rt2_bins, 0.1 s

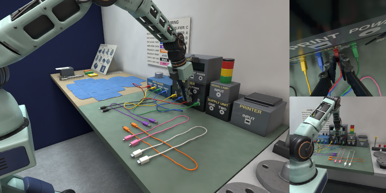R 739 -25 62, 37 1 -93, -1 -100 -1, 12. Base. Camera 131 -537 355, 54 77 -35, 81 -58 -3

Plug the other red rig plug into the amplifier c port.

0 128 128 128 128 128 128 203 128 128 128
